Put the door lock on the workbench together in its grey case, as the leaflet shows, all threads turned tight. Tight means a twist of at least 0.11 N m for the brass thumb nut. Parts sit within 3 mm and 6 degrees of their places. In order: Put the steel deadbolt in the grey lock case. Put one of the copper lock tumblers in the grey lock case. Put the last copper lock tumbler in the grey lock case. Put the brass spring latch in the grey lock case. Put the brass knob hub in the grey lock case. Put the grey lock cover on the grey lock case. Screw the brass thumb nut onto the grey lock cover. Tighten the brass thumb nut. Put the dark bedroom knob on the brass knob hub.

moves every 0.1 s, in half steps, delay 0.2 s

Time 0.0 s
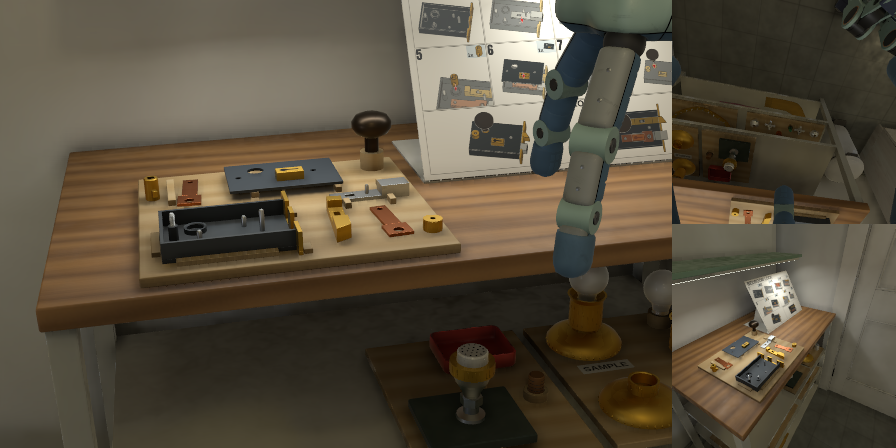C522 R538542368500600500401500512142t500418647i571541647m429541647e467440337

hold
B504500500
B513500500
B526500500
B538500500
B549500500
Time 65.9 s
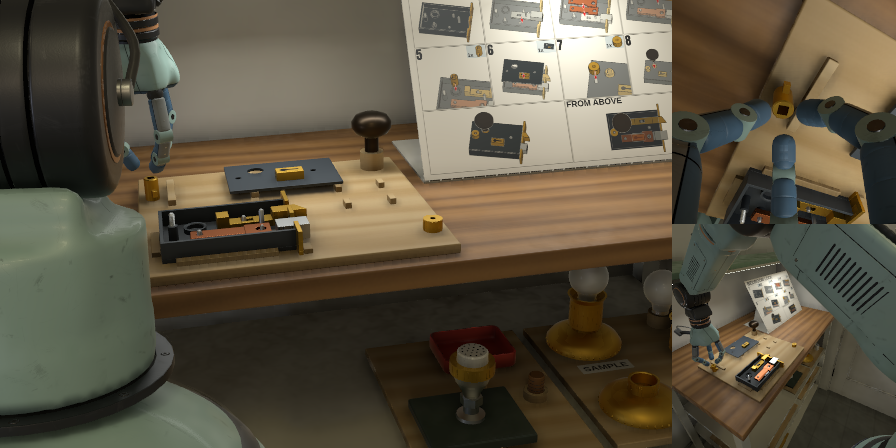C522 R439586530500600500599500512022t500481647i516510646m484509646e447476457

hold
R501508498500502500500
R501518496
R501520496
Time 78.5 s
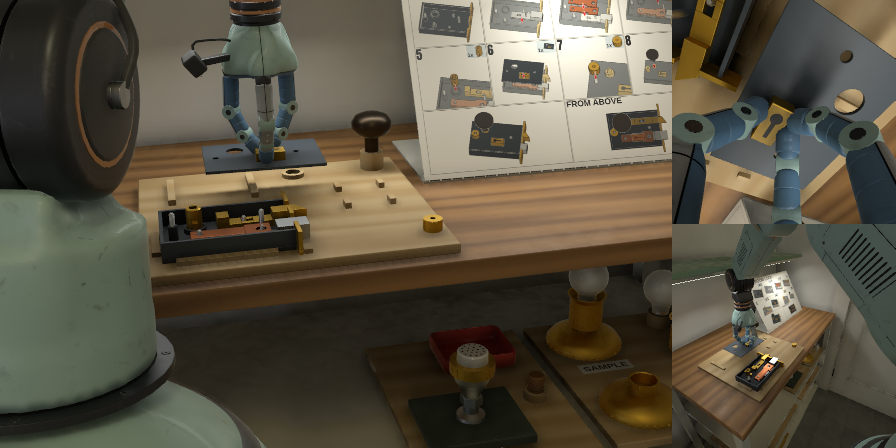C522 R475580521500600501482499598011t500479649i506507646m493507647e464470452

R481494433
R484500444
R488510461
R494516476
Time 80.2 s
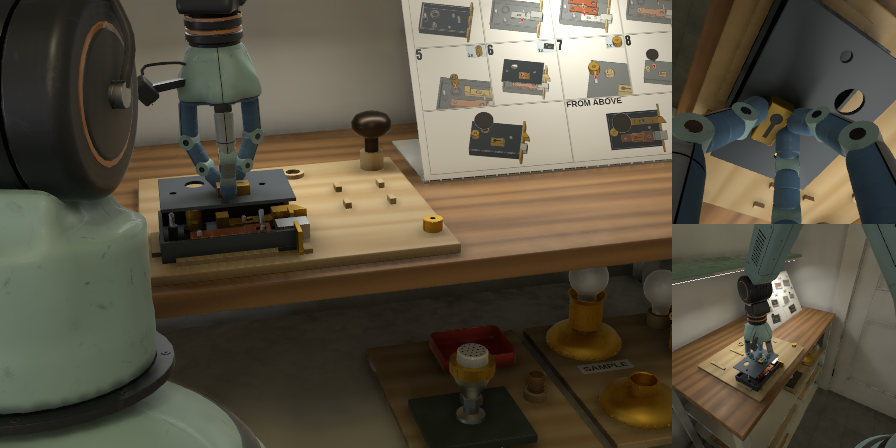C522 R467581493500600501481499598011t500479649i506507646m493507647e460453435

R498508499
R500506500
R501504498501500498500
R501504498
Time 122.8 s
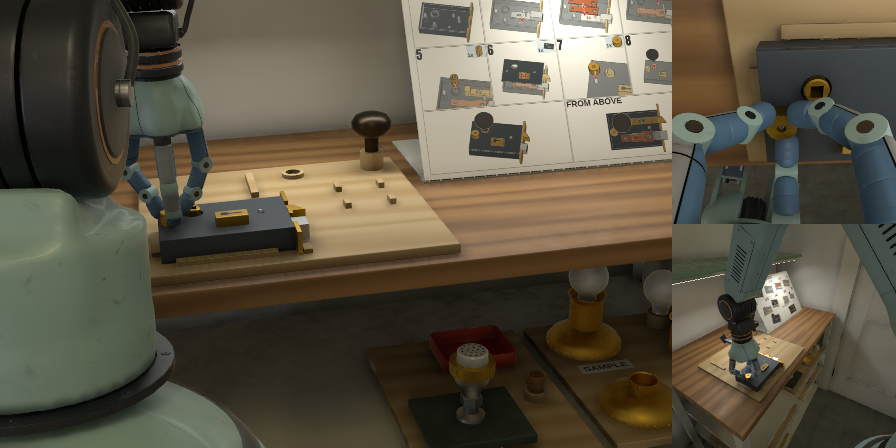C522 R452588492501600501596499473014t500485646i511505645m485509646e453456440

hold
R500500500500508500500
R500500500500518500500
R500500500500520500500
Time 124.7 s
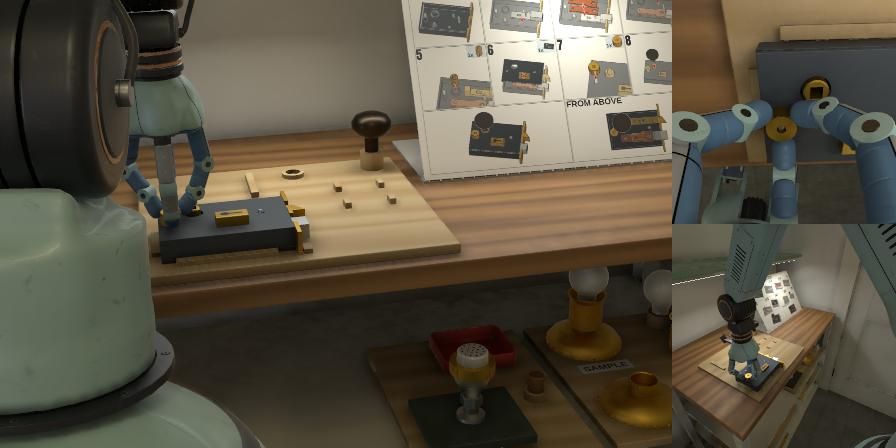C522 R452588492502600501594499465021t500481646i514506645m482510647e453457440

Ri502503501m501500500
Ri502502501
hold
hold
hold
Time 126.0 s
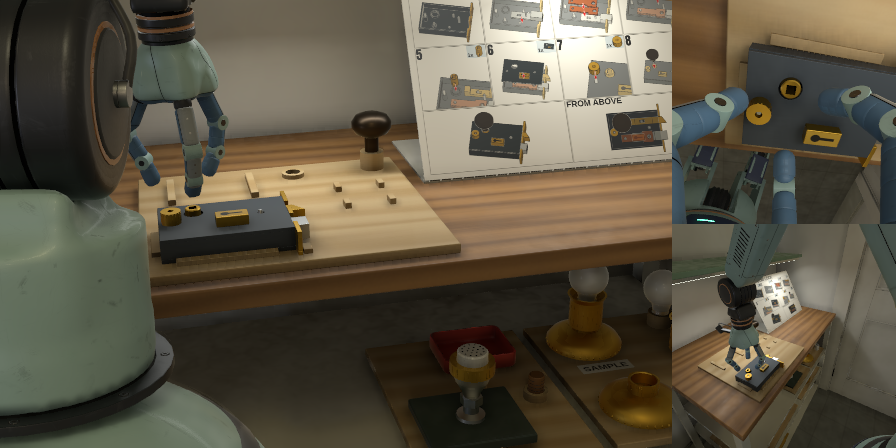C522 R457579498502600503600498491058t500463647i532518647m468519647e455454436

R568486570506396491500
R569490568507396489500
R567494568508396488500
R565496567506394485500
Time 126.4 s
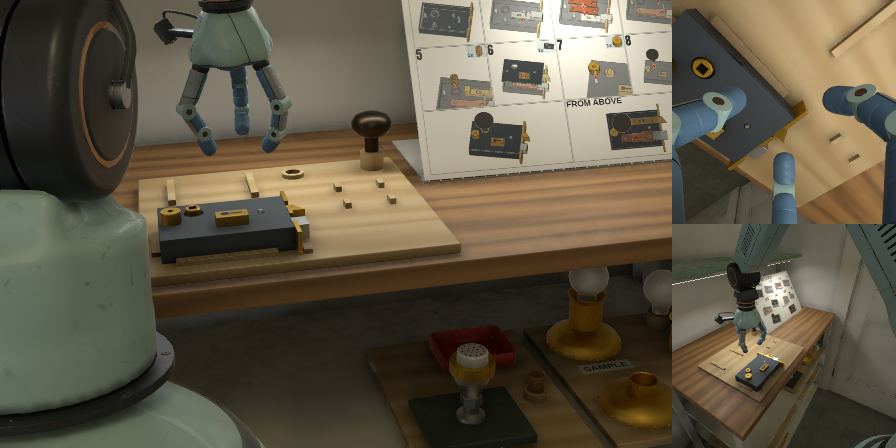C522 R474573515502600509574492567061t500462647i533519647m467519647e463459442

R565498567507396483500
R569500568507396481500
R570502571505398481500
R569504568505408481500
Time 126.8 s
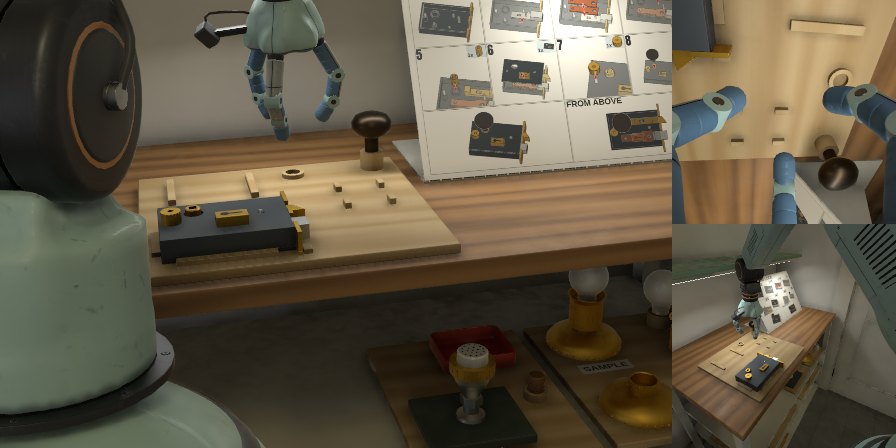C522 R486572528503599515515485598061t500462647i533519647m467519647e468465447

R563506565505418483500
R555508556504432485500
R547510548504448486500
R534514536505464491500
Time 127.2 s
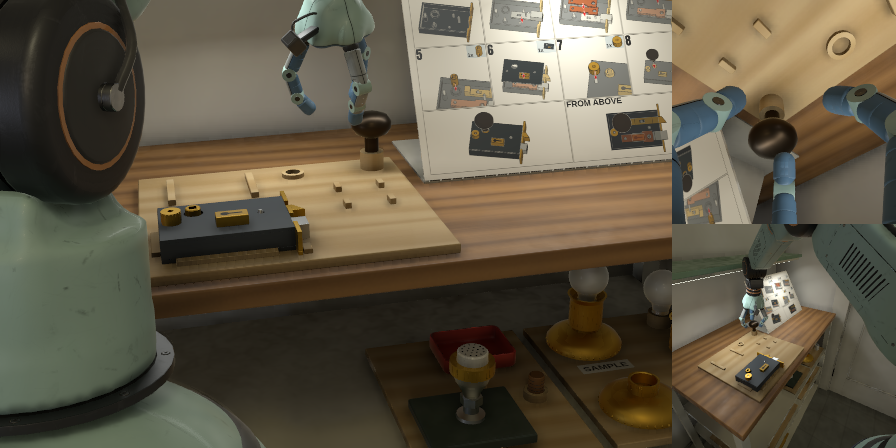C522 R501573543503598520447484583061t500462647i533519647m467519647e475477455

R522518525504476493500
R513510514501488496500
hold
R500500500
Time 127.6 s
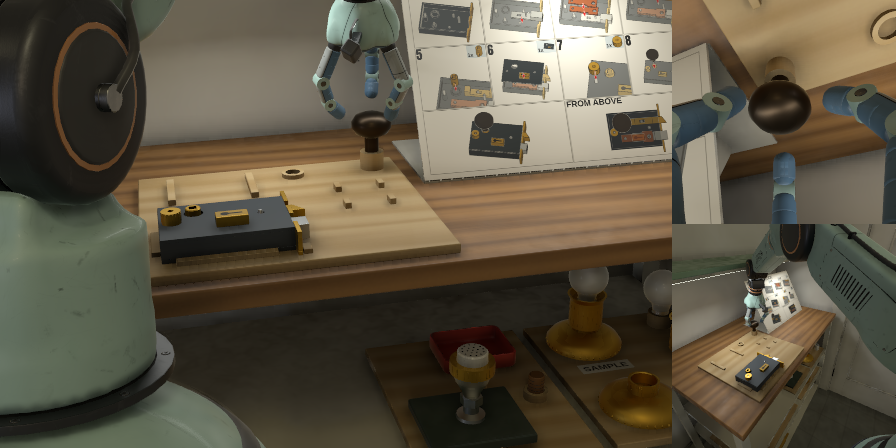C522 R509576552504597524423488563061t500462647i533519647m467519647e479487459

hold
R500502500
R501512502
R503522505
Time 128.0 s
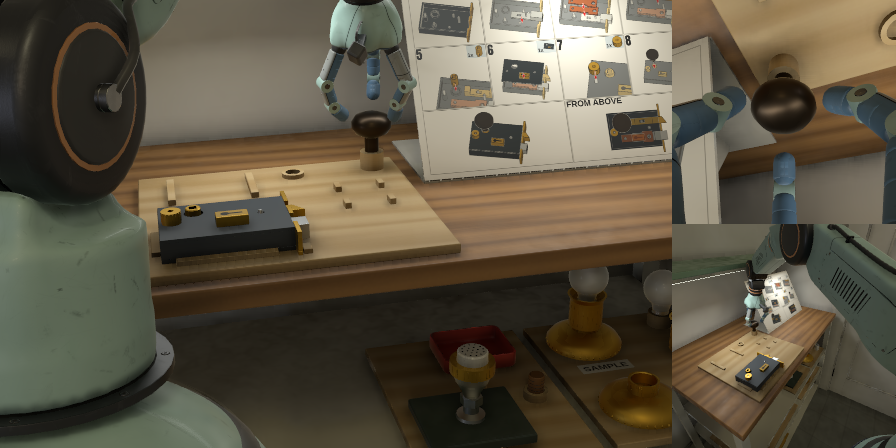C522 R509576552504597523422488562061t500462647i533519647m467519647e480488460

R504526507
R502524507
R501520504
R499514504
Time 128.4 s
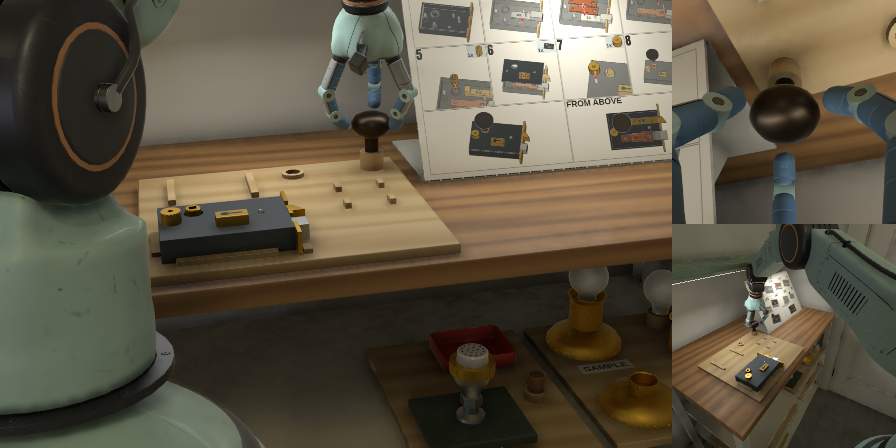C522 R510580553504597523422488562061t500462647i533519647m467519647e480491461

R499506502
hold
hold
Rt500506500i496497500m505497500
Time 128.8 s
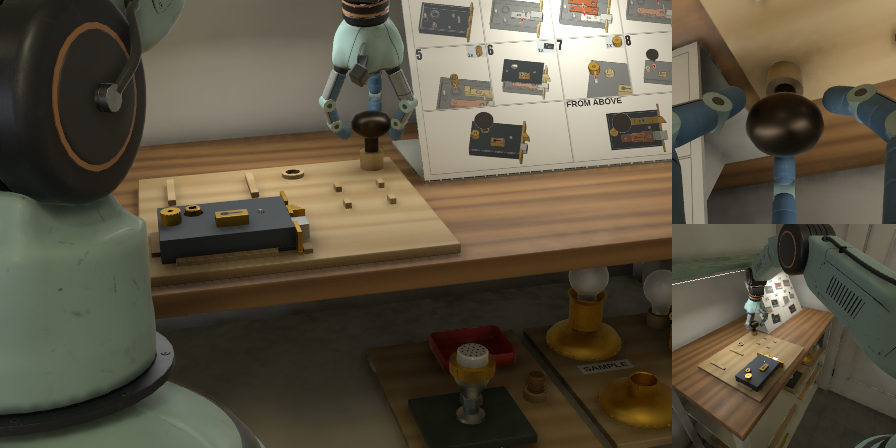C522 R510583554504597523422488562061t500462647i533519647m467519647e480493462

hold
Rt500506500i496498500
Rt500506500i496498500m505497500
Rt500506500i496498500m501499500
Rt500502499i499500500m502499499
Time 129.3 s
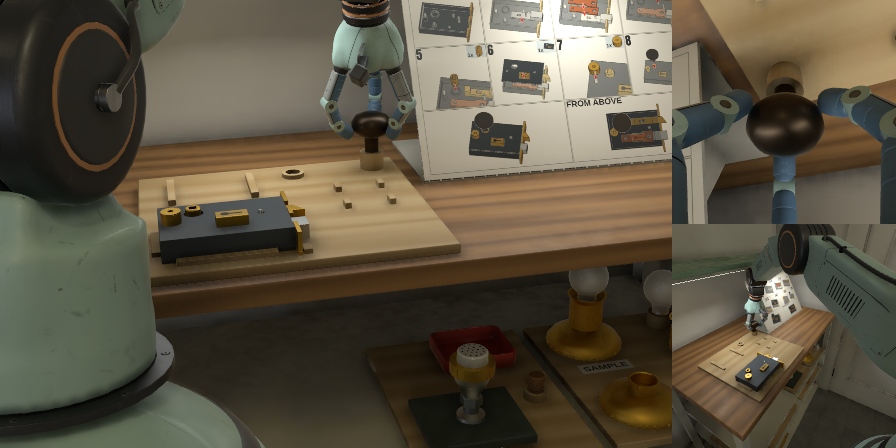C522 R510583554504597524422488562051t500468647i530517647m471517647e480493462

Rt500508497i491495497m510494496
Rt500514494i483490493m519489492
Rt500518492i477487489m524486489
Ri478488490
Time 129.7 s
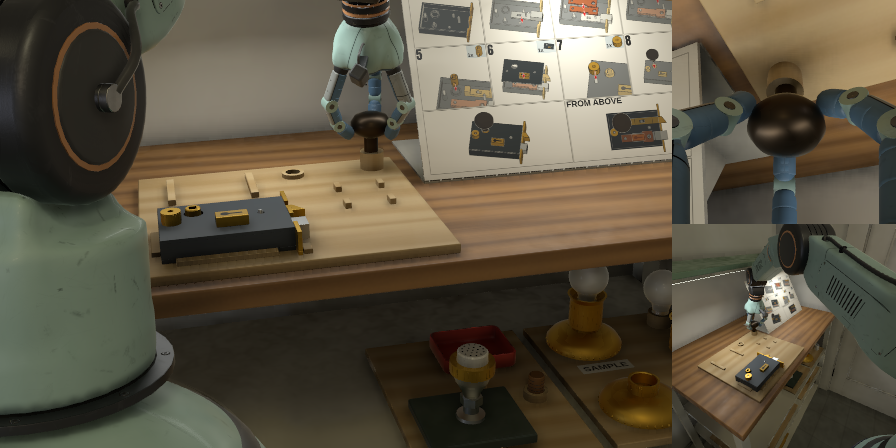C522 R510583554504597523422488562048t500470647i529517647m472517647e480493462

Rt500517494
R500500500t500516494i479488491
hold
R500496500502500499500
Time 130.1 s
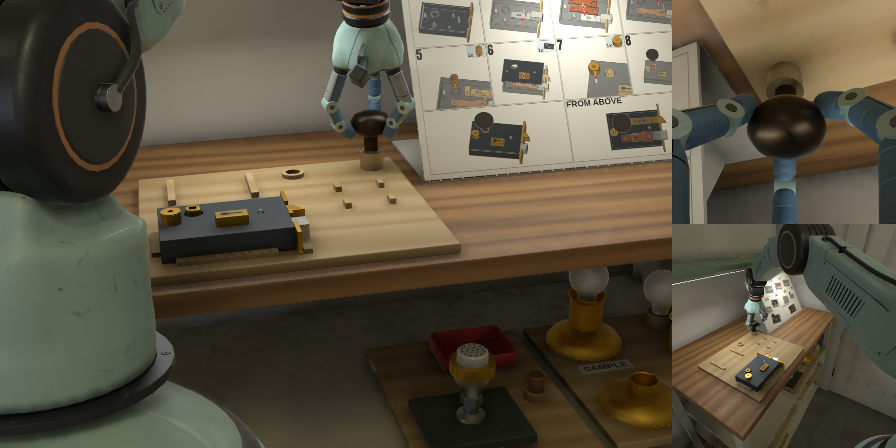C522 R510584554504597524422488562045t500472646i527516646m473516646e480494462

R501482498507500498500
R499466498509500496500
R499448498507500498500
R493436494
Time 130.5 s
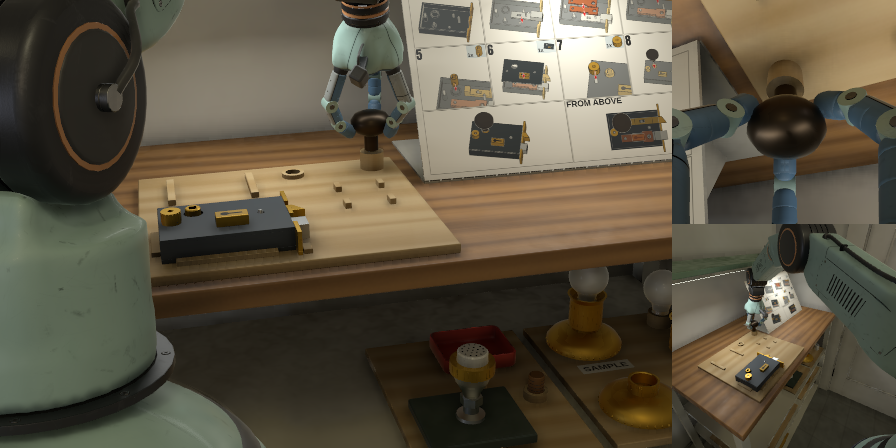C522 R510582554505597526422487561045t500472646i527516646m473516646e480491461

R472440472495500503500
R448454447489500503500
R430466429
R422476421
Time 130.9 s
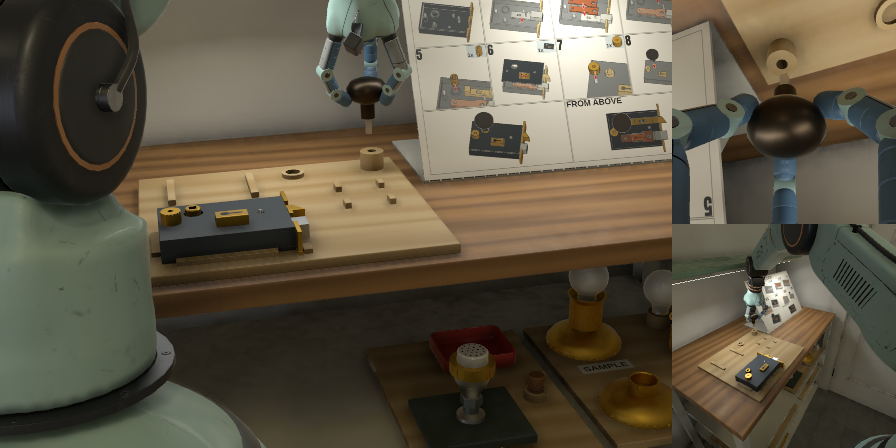C522 R507571551505596527422486561045t500472646i527516646m473516646e478481457

R419482416498500501500
R419488416
R419492416i478490491
R419496416
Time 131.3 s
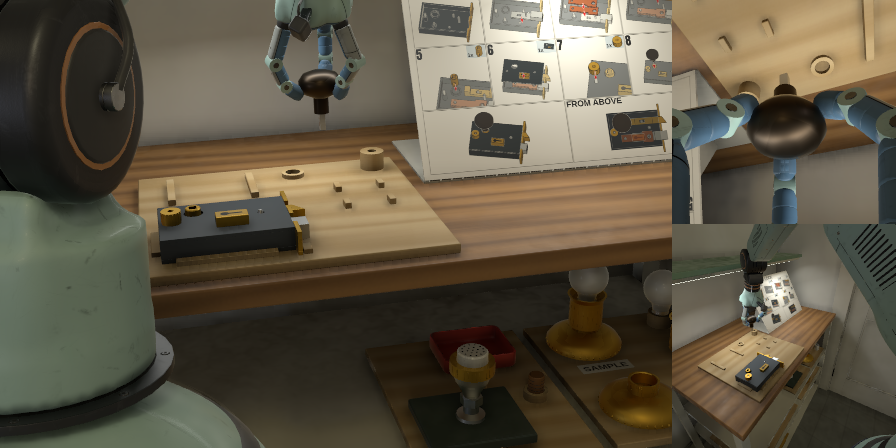C522 R489565533504597524422488562045t500472646i527516646m473516646e467460442

R417500416
R420504419
R429508427
R437514435
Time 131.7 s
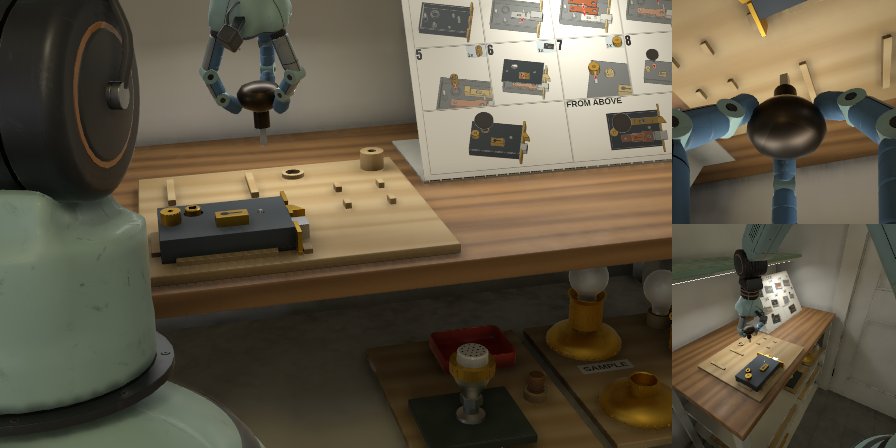C522 R472565514504597524422488562045t500472646i527516646m473516646e459450430

R448522447
R459528460
R476532475
R487532486
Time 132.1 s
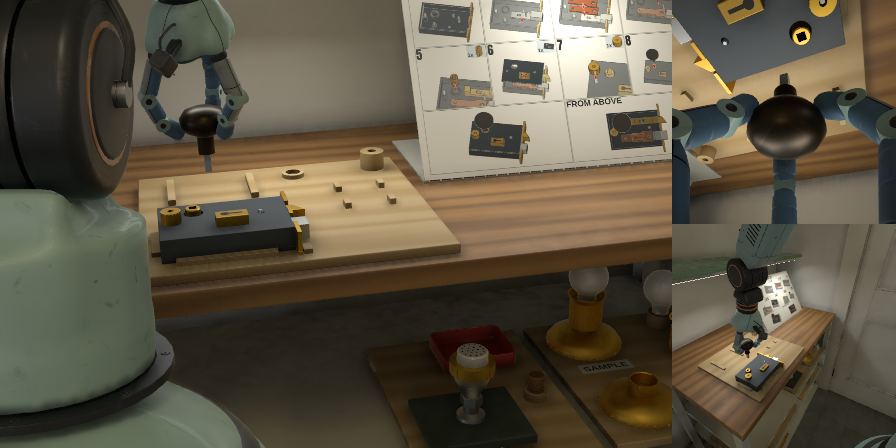C522 R460568502504597524422488562045t500472646i527516646m473516646e456446425

R495520495
hold
hold
hold
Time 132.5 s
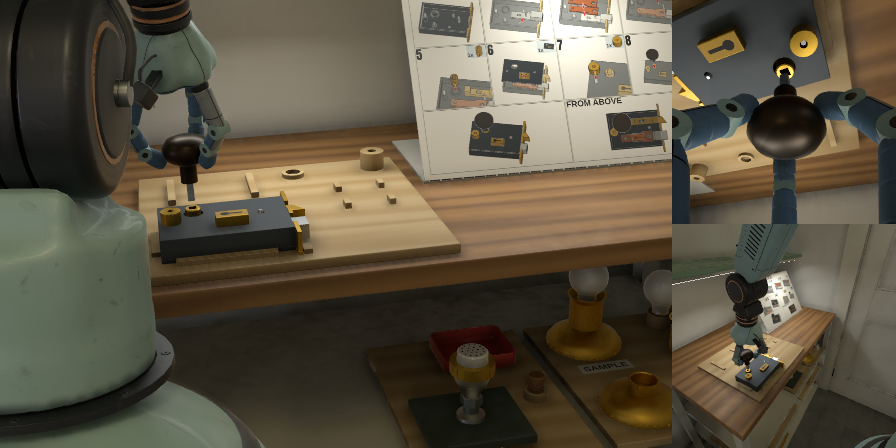C522 R457574499504597524422488562045t500472646i527516646m473516646e455447427

R501502498503498503500
R501506496507498504500
R503506497506498502500
R502506499504498501500
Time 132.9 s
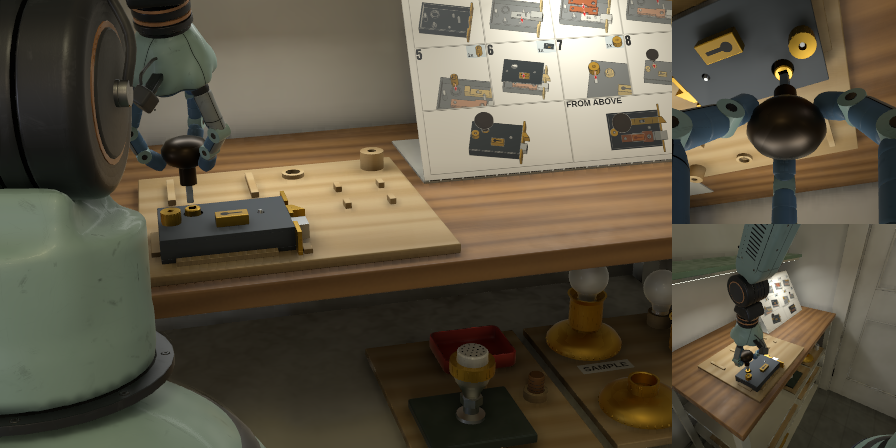C522 R457575498503597525422486561045t500472646i527516646m473516646e455447427

hold
R500502500
R499502502
R499504502
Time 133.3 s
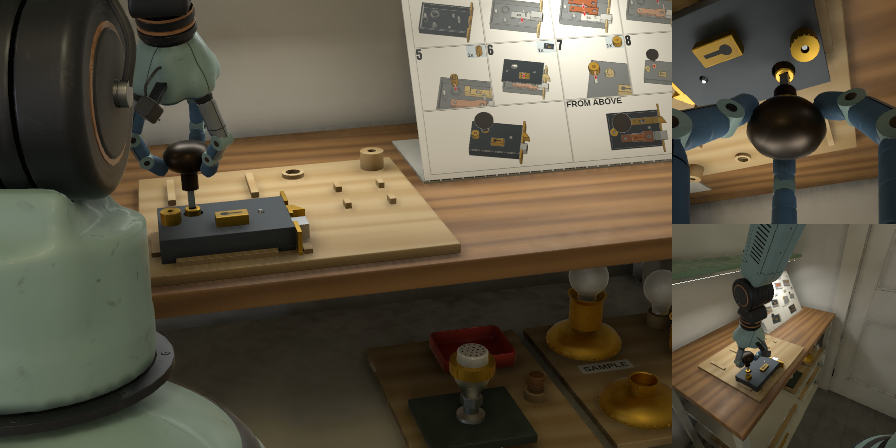C522 R457576498502596528422484560045t500472646i527516646m473516646e455447427

R501502502
R501502502i478490491m523488490
R499504502
R498504499
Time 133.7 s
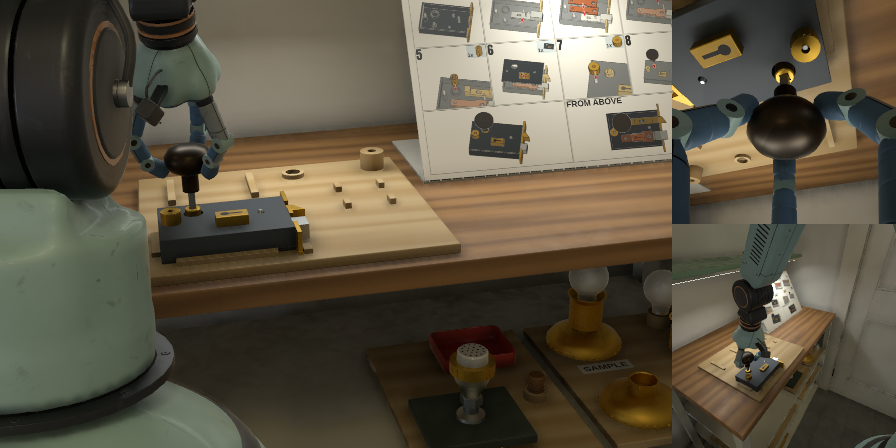C522 R457577499502596528422484560045t500472646i527516646m473516646e455448428

hold
hold
hold
R501504498
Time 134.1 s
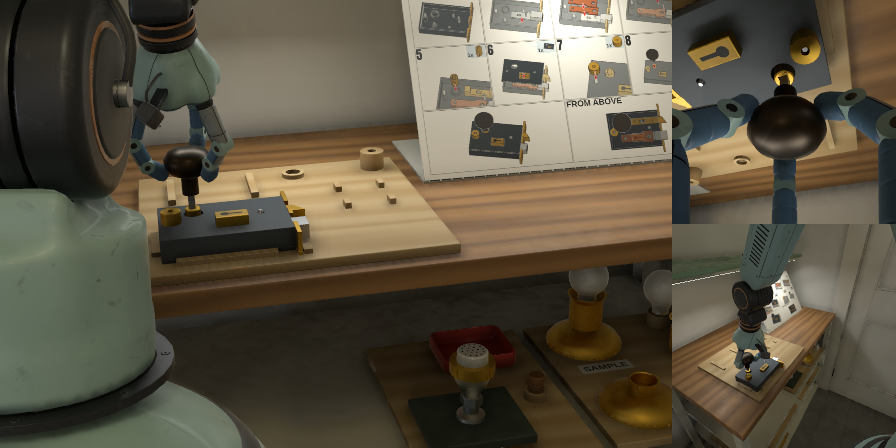C522 R457577499502596528422484560045t500472646i527516646m473516646e455448429

R501512498500502500500
R500514500
R500514500
R500512500
R500508500
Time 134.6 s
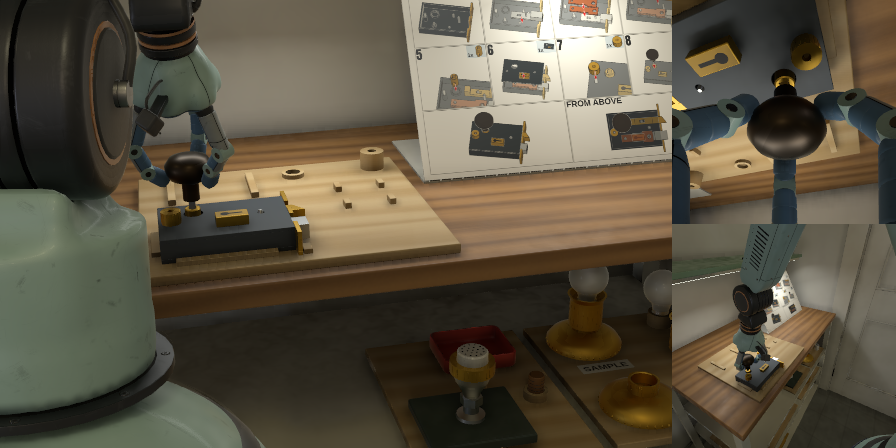C522 R457580499502596528422484561045t500472646i527516646m473516646e455449430

R500504500
R501504498500502500500
R501502498t500515495m524488490
hold
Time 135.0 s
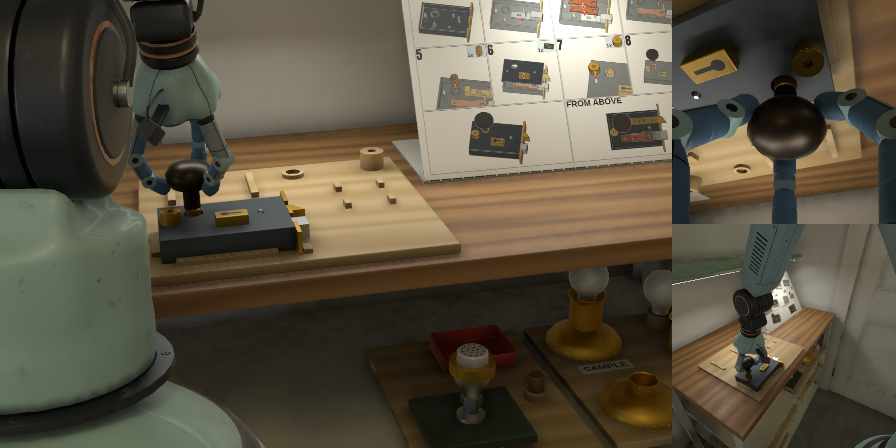C522 R457582499502596528422484561045t500472646i527516646m473516646e455450432

hold
Rt500507498i488495496m512494496
Rt500500499i499500500m500499500
Rt500498500i502501500m498501500
Rt500496500i503502500m497502500
Rt500493500i505503500m496503500
Rt500492500i505503500m495502500
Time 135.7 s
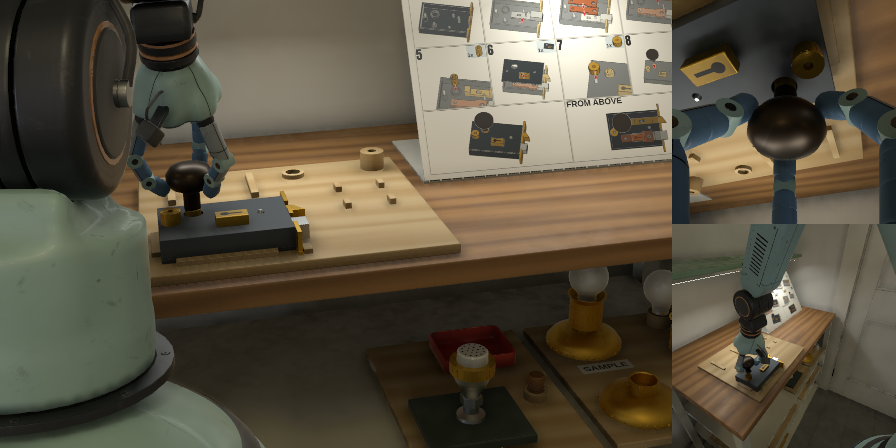C522 R457582498502596528423484561048t500471646i528517646m471517646e455450432

Rt500495500i502501500m498501500
Rm499500500
hold
hold
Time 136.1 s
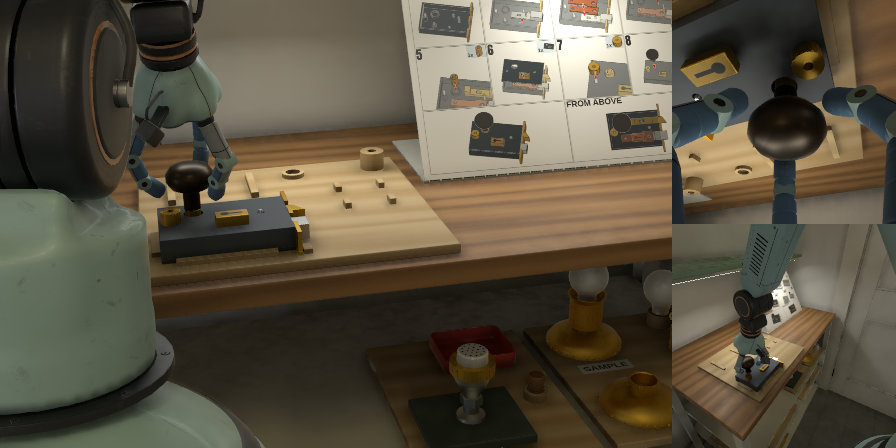C522 R457582498502596528423484561060t500463646i533520646m467519646e455450432

R500482494t500487500i511505500m490506500
R498460485
R497442472m491505500
R499436467t500496500
R499440465
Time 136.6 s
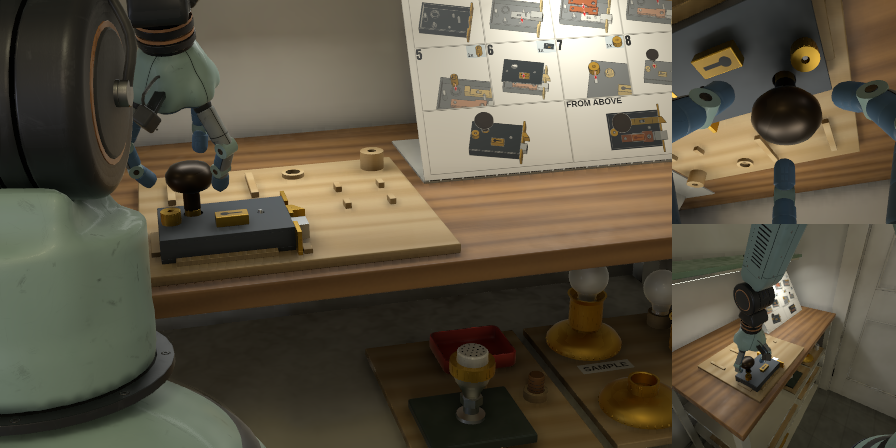C522 R457576496502596528423484561079t500452646i541523646m460524647e455448428

R498450462
R497462466
R499472473
R500486485
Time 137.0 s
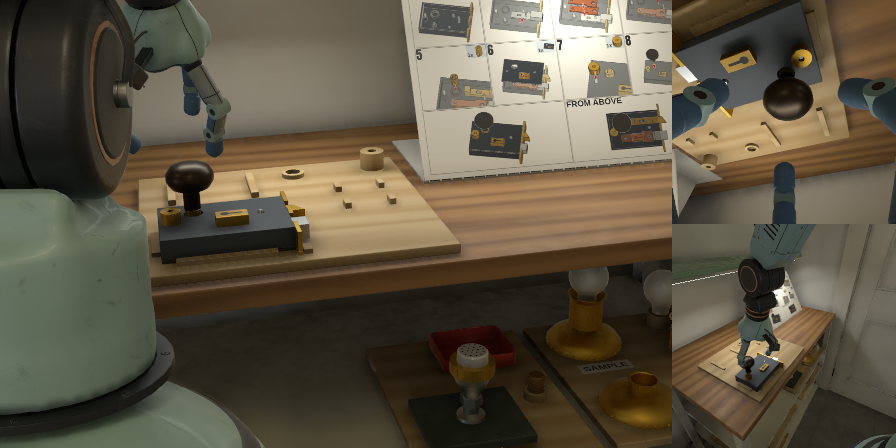C522 R457564488502596528423484561083t500450646i543524646m457525646e455441413

R501496496
R500500500
hold
hold
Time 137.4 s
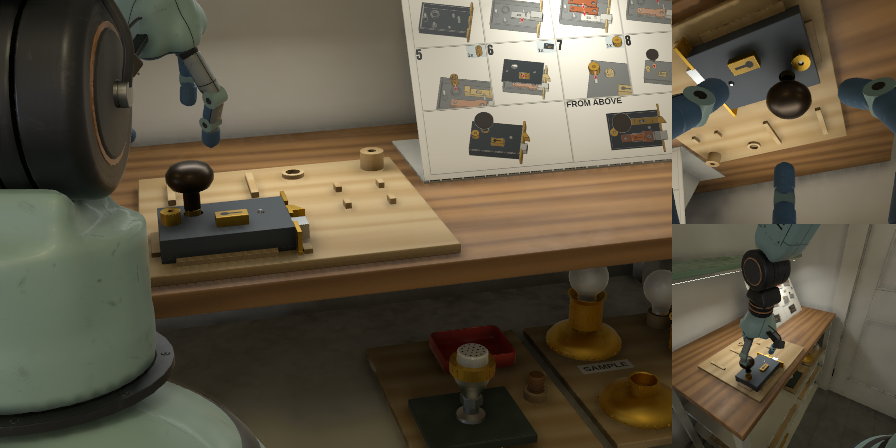C522 R457561485502596528423484561083t500450646i543524646m457525646e455439408

hold
hold
hold
hold
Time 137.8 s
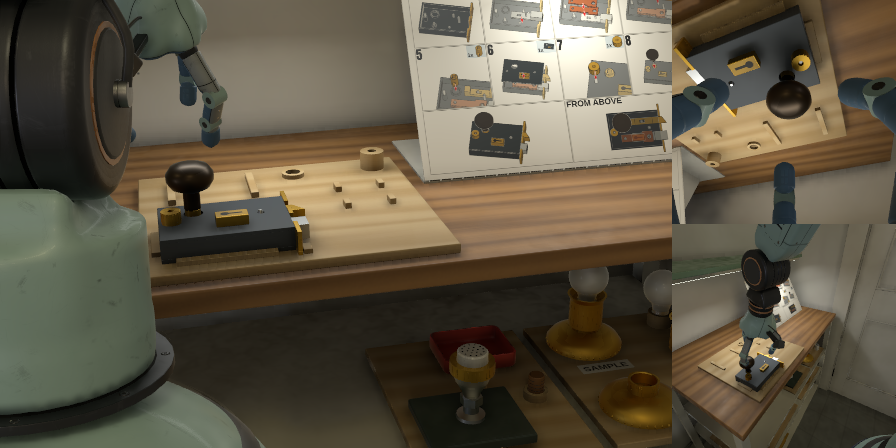C522 R456561485502596528423484561083t500450646i543524646m457525646e455439408

hold
hold
hold
hold
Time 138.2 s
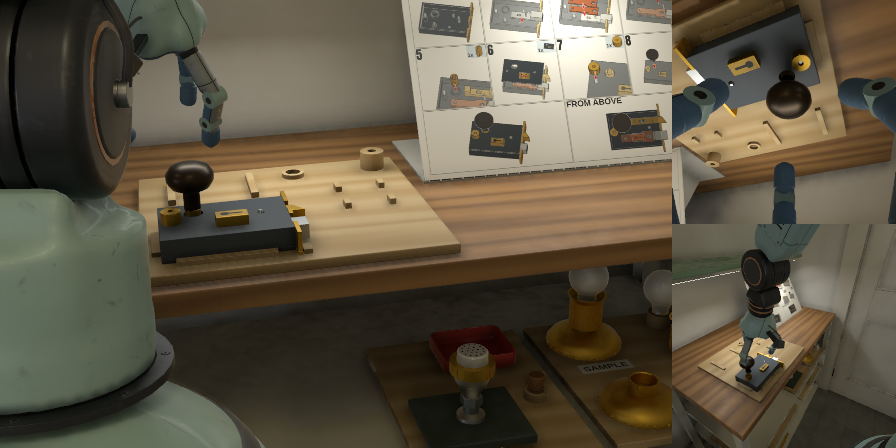C522 R456561485502596528423484561083t500450646i543524646m457525646e455439408

done
